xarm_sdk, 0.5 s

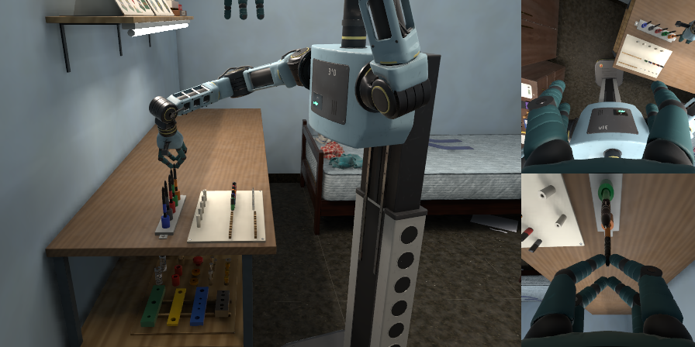R 469 -430 142, -15 -40 -91, 94 -33 -1, 3, tips 18 -10 131, 19 9 131, -19 6 130, -19 -7 130. L 348 17 620, 0 0 -100, 0 -100 0, 112, tips 19 66 131, 19 -66 131, -19 -66 131, -19 66 131. Base. Camera 635 983 614, -30 -89 -35, -95 32 0
right.set_servo_cartesian([468.9, -430.3, 141.9, -179.5, 25.0, 70.9])
right.set_gripper_position(26)
right.move_thumb(18.4, -10.3, 130.8)
right.move_index(18.6, 9.3, 130.9)
right.move_middle(-18.6, 5.7, 130.5)
right.move_ring(-18.6, -6.9, 130.4)
left.set_servo_cartesian([348.2, 17.4, 619.7, -179.9, 0.1, 0.0])
left.set_gripper_position(850)
left.move_thumb(18.6, 66.1, 131.0)
left.move_index(18.6, -66.1, 131.0)
left.move_middle(-18.6, -66.1, 131.0)
left.move_ring(-18.6, 66.1, 131.0)
base.move(0.0, 0.0, 0.0)

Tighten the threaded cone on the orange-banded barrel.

right.set_servo_cartesian([458.1, -414.4, 142.0, -180.0, 25.6, -5.6])
right.set_gripper_position(0)
right.move_thumb(18.4, -5.7, 128.8)
right.move_index(18.6, 2.5, 128.1)
right.move_middle(-18.6, 1.2, 128.4)
right.move_ring(-18.6, -2.4, 128.3)
left.set_servo_cartesian([348.4, 17.2, 619.6, -179.9, 0.2, 0.0])
